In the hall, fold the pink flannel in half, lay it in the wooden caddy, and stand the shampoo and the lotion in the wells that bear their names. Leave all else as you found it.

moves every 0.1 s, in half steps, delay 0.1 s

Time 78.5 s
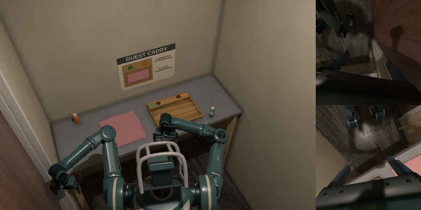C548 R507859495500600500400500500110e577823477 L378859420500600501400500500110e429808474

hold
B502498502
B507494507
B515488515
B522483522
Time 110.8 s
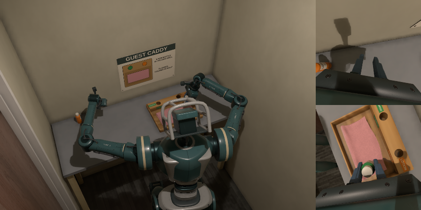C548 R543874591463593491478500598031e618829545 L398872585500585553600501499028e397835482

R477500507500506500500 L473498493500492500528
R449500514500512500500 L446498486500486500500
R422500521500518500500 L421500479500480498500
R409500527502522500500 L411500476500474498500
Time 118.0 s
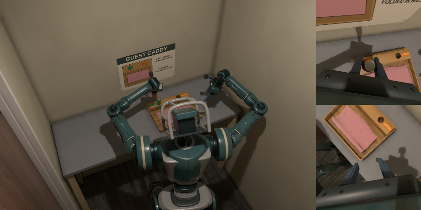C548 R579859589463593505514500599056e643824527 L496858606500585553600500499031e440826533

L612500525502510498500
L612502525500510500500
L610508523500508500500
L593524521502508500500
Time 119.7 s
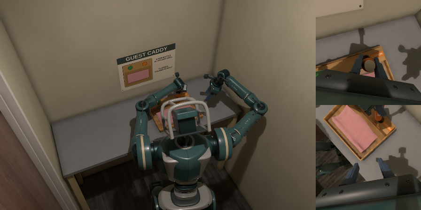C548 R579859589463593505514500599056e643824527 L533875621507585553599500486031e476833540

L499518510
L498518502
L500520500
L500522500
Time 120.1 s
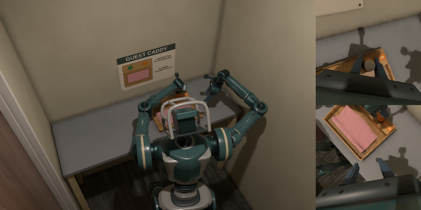C548 R579859589463593505514500599056e643824527 L533879623507585553599500486031e477835540

L500526500
L500526500
L500522498
L500518498
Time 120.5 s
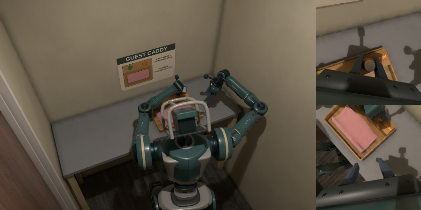C548 R579859589463593505514500599056e643824527 L533884623507585553599500486031e477838540

L500512500
hold
hold
L500500500500500500525
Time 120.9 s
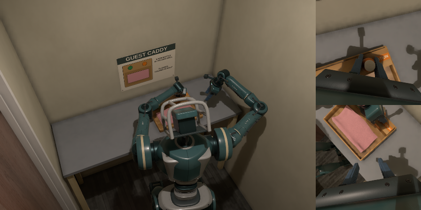C548 R579859589463593505514500599056e643824527 L533887623507585553599500486031e477839540

hold
hold
hold
hold
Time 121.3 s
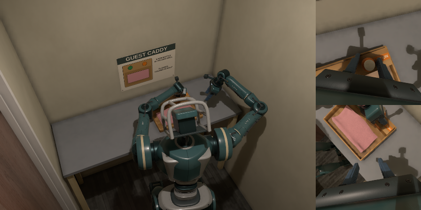C548 R579859589463593505514500599056e643824527 L533887623507585553599500486056e477839540

hold
L498498500
L498496500
L500490500
L500476498
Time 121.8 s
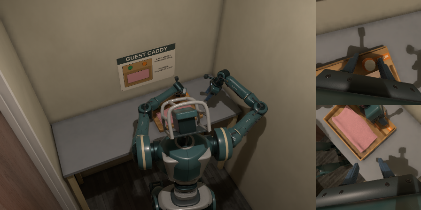C548 R579859589463593505514500599056e643824527 L533886623507585553599500486056e477838540

L499460492
L493444479
L490436465
L484436448
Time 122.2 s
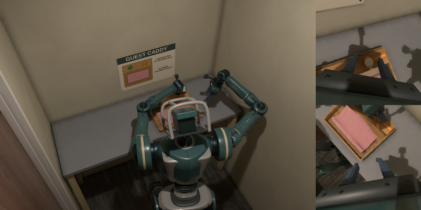C548 R579859589463593505514500599056e643824527 L532877620507585553599500486056e471833540

L480444432
L479452424
L478460420
L479464424498498500500
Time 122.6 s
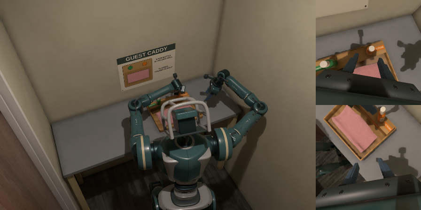C548 R579859589463593505514500599056e643824527 L528865605507584553599500486056e458827539

L480472432
L486478447
L489484461
L493492479
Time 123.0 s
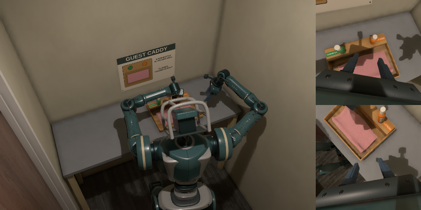C548 R579859589463593505514500599056e643824527 L525859592507584553599500487056e451824537

hold
L500500500
hold
hold
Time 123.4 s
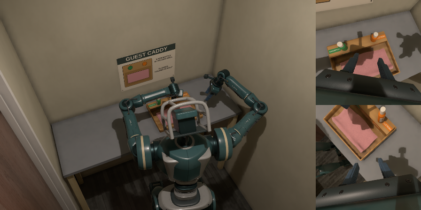C548 R579859589463593505514500599056e643824527 L524858590507585553599500487056e451824537

hold
hold
hold
hold
